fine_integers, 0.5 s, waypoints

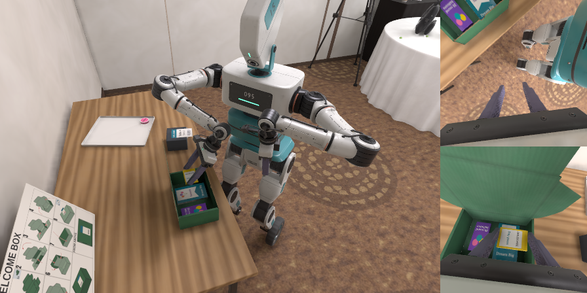R 444 -112 122, 42 -39 -82, -65 -76 3, 79. L 285 175 201, -17 0 -98, -93 -34 16, 50. Base. Camera 1016 448 953, -63 -43 -65, -56 83 0
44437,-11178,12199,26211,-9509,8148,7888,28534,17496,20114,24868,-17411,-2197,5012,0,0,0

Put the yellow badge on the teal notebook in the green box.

45371,-10299,11802,26385,-9432,8574,6123,28516,17476,20123,24862,-17404,-2193,5012,-17,-2,3
